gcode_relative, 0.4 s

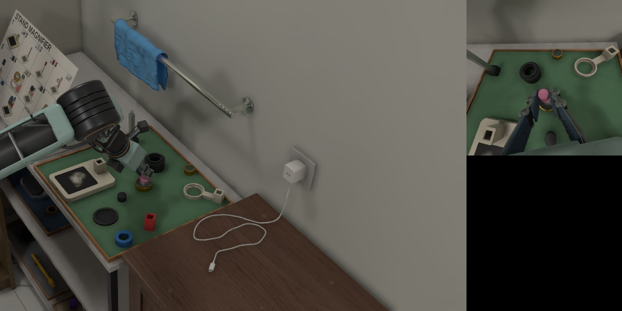R 641 118 797, 55 14 -82, 26 -97 1, 23. Base. Camera -187 -983 1933, 58 54 -61, 73 -68 9

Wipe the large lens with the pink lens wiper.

G91 G1 X-13.1 Y-11.5 Z0.0 A0.0 B0.0 C0.0 S14.6
